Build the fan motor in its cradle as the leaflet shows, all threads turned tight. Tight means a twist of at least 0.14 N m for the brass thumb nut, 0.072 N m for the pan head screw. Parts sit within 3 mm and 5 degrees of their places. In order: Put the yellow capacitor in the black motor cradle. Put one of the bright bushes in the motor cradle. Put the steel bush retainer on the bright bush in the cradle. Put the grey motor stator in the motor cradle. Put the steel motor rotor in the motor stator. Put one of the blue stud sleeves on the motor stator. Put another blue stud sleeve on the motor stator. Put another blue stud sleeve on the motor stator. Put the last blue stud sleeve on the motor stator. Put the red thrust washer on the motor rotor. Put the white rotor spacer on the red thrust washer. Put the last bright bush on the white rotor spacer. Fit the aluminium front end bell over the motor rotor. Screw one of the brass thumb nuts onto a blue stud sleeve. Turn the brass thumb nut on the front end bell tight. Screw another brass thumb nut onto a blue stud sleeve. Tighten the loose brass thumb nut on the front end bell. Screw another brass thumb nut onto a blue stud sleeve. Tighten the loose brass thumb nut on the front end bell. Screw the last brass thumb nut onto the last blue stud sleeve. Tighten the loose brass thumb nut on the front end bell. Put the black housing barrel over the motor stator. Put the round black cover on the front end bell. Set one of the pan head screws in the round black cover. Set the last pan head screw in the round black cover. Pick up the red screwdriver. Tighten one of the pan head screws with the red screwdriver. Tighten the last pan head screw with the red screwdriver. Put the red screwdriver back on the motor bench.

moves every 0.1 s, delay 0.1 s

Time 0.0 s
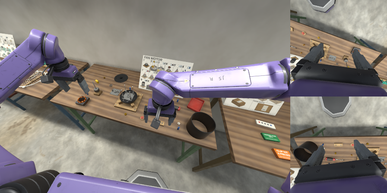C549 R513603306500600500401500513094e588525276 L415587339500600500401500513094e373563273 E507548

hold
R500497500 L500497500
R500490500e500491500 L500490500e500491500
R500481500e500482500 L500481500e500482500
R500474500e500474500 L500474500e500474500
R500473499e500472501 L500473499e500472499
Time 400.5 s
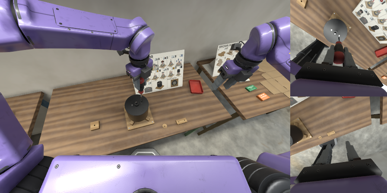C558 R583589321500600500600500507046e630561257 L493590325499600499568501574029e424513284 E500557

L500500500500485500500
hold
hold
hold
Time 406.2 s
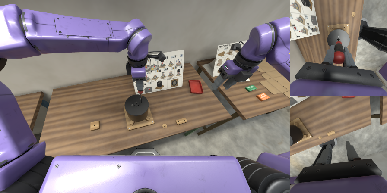C558 R583589321500600500600500507046e630561257 L493592325502600499514499401029e418521289 E500557

L500498500499421501500
L500498500499421501500
L500499500499421501500e508489491
L500499501500421501500
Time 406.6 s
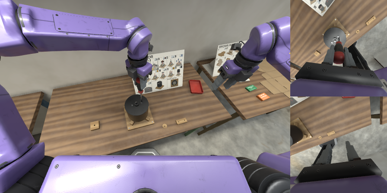C558 R583589321500600500600500507046e630561257 L493591326501600499583498444029e420518288 E500557

L500499500500421501500
L500498500499421501500
L500498500499420501500e511487489
L500499500499420501500
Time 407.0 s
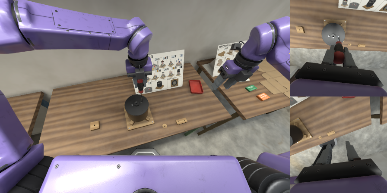C558 R583589321500600500600500507046e630561257 L493591326501600500597499523029e423515285 E500557

L500499501499420501500
L500499501499421501500e515487486
L500498500500421500500
L500498500500421501500
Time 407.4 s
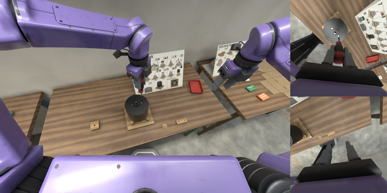C558 R583589321500600500600500507046e630561257 L493591326501600499548501588029e427511281 E500557

L500498500500421501500
L500499500499421501500e521487483
L500499501499422500500
L500499500499425500500e530486476
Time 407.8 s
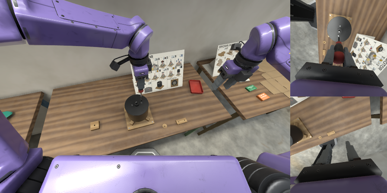C558 R583589321500600500600500507046e630561257 L493590326500600499467501594029e432507276 E500557

L500499500499443500500
Le521492483
hold
L499499501
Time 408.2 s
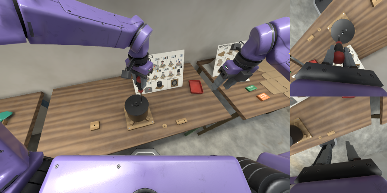C558 R583589321500600500600500507046e630561257 L493590326501600498416502554029e439503270 E500557

L499500501500498500500
hold
hold
L500499499
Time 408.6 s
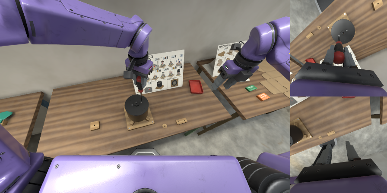C558 R583589321500600500600500507046e630561257 L493590326501600499413502550029e441503269 E500557

hold
hold
hold
L499504498
L498508496501500500500e504498495
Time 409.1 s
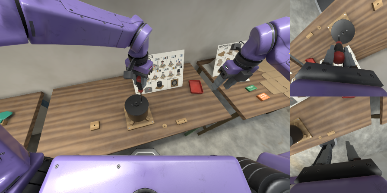C558 R583589321500600500600500507046e630561257 L493590326501600499413501550029e441503269 E500557

L499510495e505498495
L499509496e506498496
L500508498e505500499
L500507500e504500500
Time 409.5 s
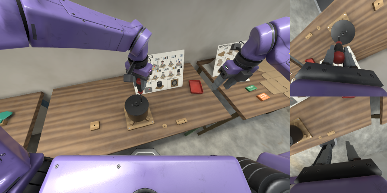C558 R583589321500600500600500507046e630561257 L493592325501600499413501550029e442503268 E500557

L500507500e503501501
L499506500500504500500e501501502
L500504500500523499500e492503507
L500504499500546500500e476509519
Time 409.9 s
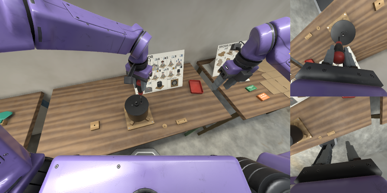C558 R583589321500600500600500507046e630561257 L493594325501600499414501550029e443503268 E500557

L500504500500565500500e468513526
L499504501499575499500e467515528
L499504501498579499500e470516526
L499504501499580499500e475516523
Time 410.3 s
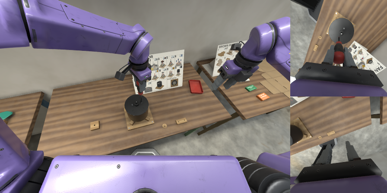C558 R583589322500600500600500507046e630561257 L493594325499600500452500588029e436505274 E500557

L499504500499581499500e478515520
L500504500499581499500
L500504500499581499500
L500504500499580499500
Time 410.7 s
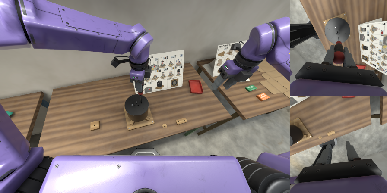C558 R583589322500600500600500507046e630561257 L493594325499600500533501594029e430509280 E500557

L499504500499581499500
L499504500499581499500
L499504500499581500500e488513512
L500504500499580500500e490512510
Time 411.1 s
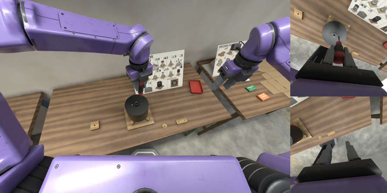C558 R583589321500600500600500507046e630561257 L493594325499600501593501538029e425513284 E500557

L500504500499581500500e491511510
L500504500499581500500e491511510
L499504500499581500500e491511510
L499504500499581500500e491512509
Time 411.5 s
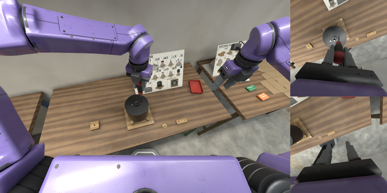C558 R583589322500600500600500507046e630561257 L493594325499600501590502456029e422516287 E500557

L499504499499581500500e491512508
L499504499499581500500e492512508
L499504499500581500500e493511508
L499504500499580501500e494510508
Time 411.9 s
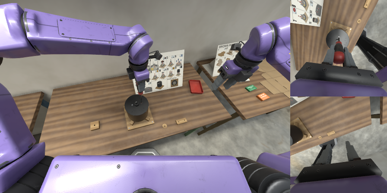C558 R583589321500600500600500507046e630561257 L493594325500600502527502404029e420519289 E500557

L499504500499580501500e494510507
L499504500500581501500e495510507
L499504500500581500500e495509506
L499504500500581500500
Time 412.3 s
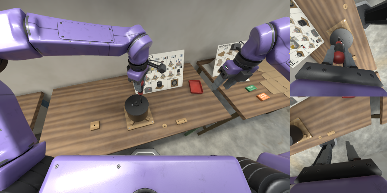C558 R583589321500600500600500507046e630561257 L493594325501600501446502416029e418522291 E500557

L499504500500581500500
L499504501500581500500
L500505501500581501500
L500505501500577501500
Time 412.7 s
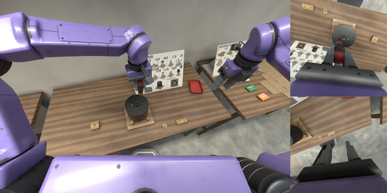C558 R583589322500600500600500507046e630561257 L493595325502600501401502484029e416524292 E500557

L500505501500557500500
L500504500500534500500
hold
hold
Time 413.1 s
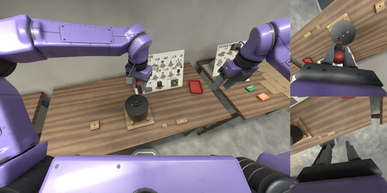C558 R583589322500600500600500507046e630561257 L493595325501600500412501548029e416526293 E500557

hold
hold
L500498501500497500500
L500493501499490499500
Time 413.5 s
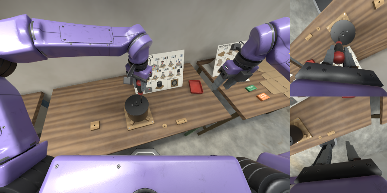C558 R583589322500600500600500507046e630561257 L493595325501600500415501552029e416526293 E500557

L500492501499470500500
L500492500499450500500e502492494
L500495500500433501500
L500497500500426501500
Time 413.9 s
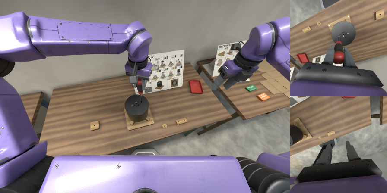C558 R583589321500600500600500507046e630561257 L493593325501600499403501523029e416525292 E500557

L500498500499423501500
L500499501499421500500
L499499500499421500500
L499499500499421500500e504492494
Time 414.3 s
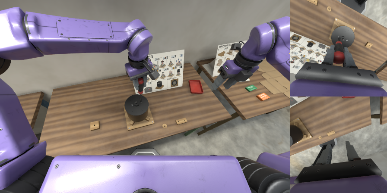C558 R583589321500600500600500507046e630561257 L493592325501600499416500445029e417523291 E500557

L500499500499421501500
L500498500499421501500
L501498500499420501500
L500499500500420501500
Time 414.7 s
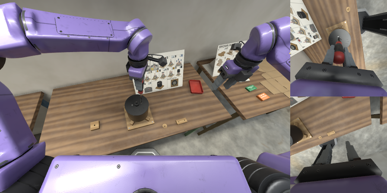C558 R583589321500600500600500507046e630561257 L493592325501600499484499401029e419520289 E500557

L500499500500421501500e506490492
L500499500499421501500
L500499500499421500500
L500498500499421500500e508488491
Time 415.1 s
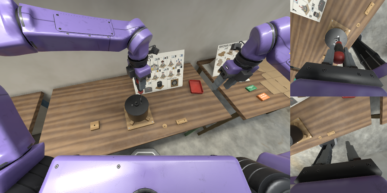C558 R583589321500600500600500507046e630561257 L493591325501600499563498422029e420518287 E500557

L500499501499421501500
L500498500499420501500
L500499500499420501500
L500499500499420501500e512487487
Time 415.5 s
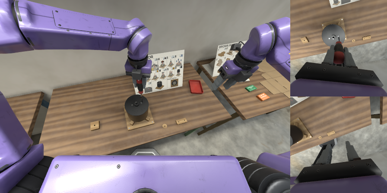C558 R583589321500600500600500507046e630561257 L493591325501600499600498494029e423515285 E500557

L500499500499421501500
L500499501499421501500
L500498501499421501500
L500498501499421501500e518486483
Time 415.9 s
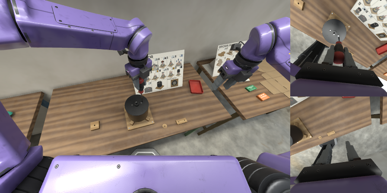C558 R583589321500600500600500507046e630561257 L493591326501600499571500570029e426511281 E500557

L500498500499420501500
L500498500499420501500e514491487
L500498500499421501500
L500499500499421501500
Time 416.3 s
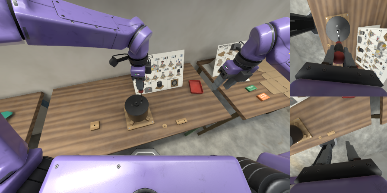C558 R583589321500600500600500507046e630561257 L493591326501600499496501600029e432507276 E500557

L499499501499421501500
L500499501500424501500e529488477
L500499500500444500500
L500498500500466500500
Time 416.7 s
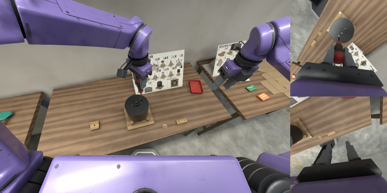C558 R583589321500600500600500507046e630561257 L493590326501600499424501565029e437504271 E500557

Le509497492
L499499500500495500500
hold
hold
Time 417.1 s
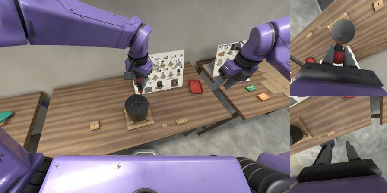C558 R583589321500600500600500507046e630561257 L493590326501600499413501549029e442503268 E500557

hold
hold
L500500500
L500502499
L499506498
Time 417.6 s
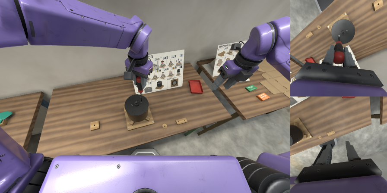C558 R583589321500600500600500507046e630561257 L493590326501600499413501549029e442502268 E500557

L499509497e503500500
L499510497e504500500
L499508498e505500500
L500507499e504500500
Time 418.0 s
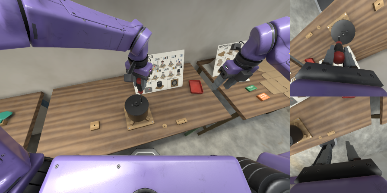C558 R583589321500600500600500507046e630561257 L493592325501600499413501549029e443503268 E500557

L500506500e504501501
L500506500e504501501
L500505500500512500500e498502505
L500504500500535499500e482506516
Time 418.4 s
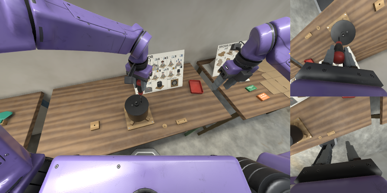C558 R583589321500600500600500507046e630561257 L493594325501600499413501549029e444503268 E500557

L500504500500557499500e470511524
L499504501499571499500
L499504501499577499500
L499504501499580499500
